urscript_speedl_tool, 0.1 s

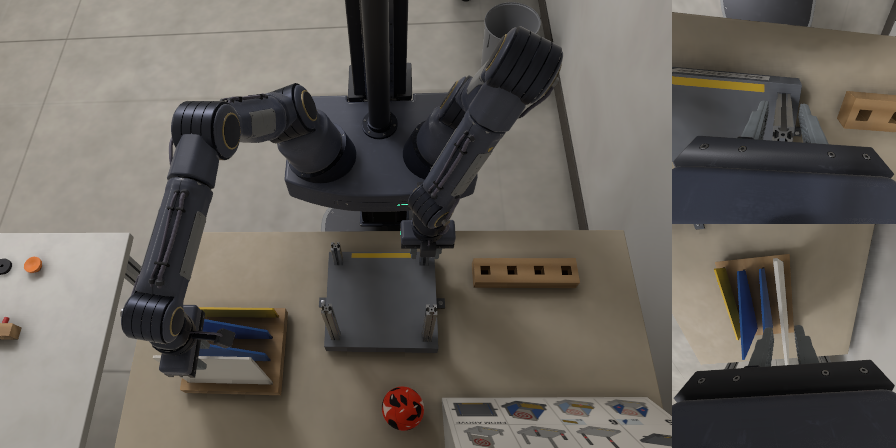R -338 963 242, 0 100 0, -4 0 -100, 27. L 94 1146 508, 0 100 0, 100 0 -4, 40. Base. Camera 2072, -8 89 46, 100 9 0

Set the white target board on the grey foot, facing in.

speedl(in_tool([0.010, -0.002, 0.116, 0.00, 0.00, 0.00]), a=5) # right
rq_move(193) # right
speedl(in_tool([-0.001, 0.000, -0.157, 0.00, 0.00, 0.00]), a=5) # left
rq_move(163) # left
set_base([0.000, 0.000, 0.00])
